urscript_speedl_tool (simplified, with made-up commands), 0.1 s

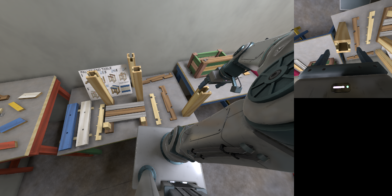R 343 425 341, -1 98 21, -100 0 -7, 88. Base. Camera 819, 0 85 53, 100 0 0

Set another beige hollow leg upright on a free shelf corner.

speedl(in_tool([0.015, 0.002, 0.068, 0.00, 0.00, 0.00]), a=5)
rq_move(51)
set_base([0.000, 0.000, 0.00])
